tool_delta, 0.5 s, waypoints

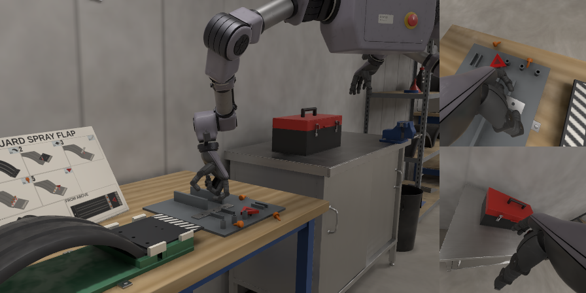R 620 50 1740, 0 100 0, -31 0 95, 96, tips 15 -12 123, 26 105 124, 5 106 125, -16 106 122, -40 102 103. L -44 343 1135, -47 82 -32, -84 -53 -11, 26, tips 15 -18 109, 23 -75 110, 5 -44 74, -11 -40 66, -27 -37 59. Base. Camera 409, 0 17 99, 100 0 0

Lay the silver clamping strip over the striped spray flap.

R500500500 L477482497525481531499t500500500i500500500m500500500r500500500l500500500 B500500500
